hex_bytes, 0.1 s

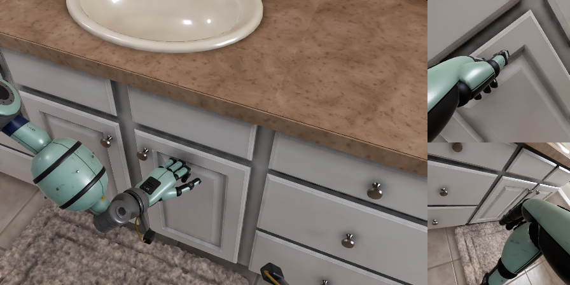R 206 666 211, 0 100 0, 92 0 38, 96, tips 15 -12 123, 21 106 124, 4 106 125, -13 107 122. L -70 875 616, 29 86 42, -49 51 -70, 0, tips 65 -95 79, 23 -80 105, 5 -83 111, -13 -78 106. Camera 1268, 2 75 67, 100 -3 0

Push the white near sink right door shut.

8008008008008008000008008008008008008008008008008008008007FF7E680F800800800FFF800800800800800800800800800800800800
